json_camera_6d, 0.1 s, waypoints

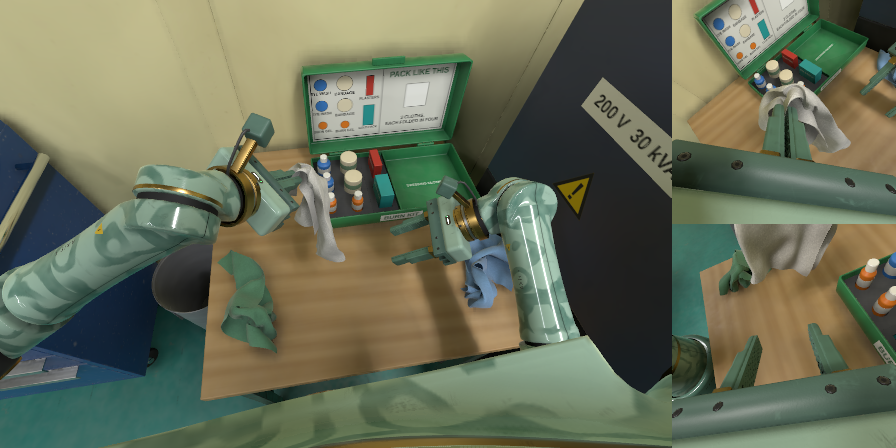R 118 39 578, -77 32 55, 5 -83 56, 54. L -71 -68 475, 38 -26 89, 67 73 -8, 3. Base. Head -11 56. Camera 660, 0 -56 -83
{"right": {"position": [0.118, 0.039, 0.578], "rotation": [-0.637, -0.460, -0.619, 0.054, -0.827, 0.559], "gripper": 0.054}, "left": {"position": [-0.071, -0.068, 0.475], "rotation": [0.635, -0.629, -0.449, 0.675, 0.734, -0.075], "gripper": 0.003}, "base": [0.000, 0.000, 0.000], "head": [-0.199, 0.980]}

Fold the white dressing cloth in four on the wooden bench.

{"right": {"position": [0.118, 0.035, 0.577], "rotation": [-0.643, -0.470, -0.605, 0.079, -0.826, 0.558], "gripper": 0.054}, "left": {"position": [-0.070, -0.070, 0.479], "rotation": [0.621, -0.659, -0.426, 0.711, 0.702, -0.050], "gripper": 0.000}, "base": [0.000, 0.000, 0.001], "head": [-0.182, 0.978]}
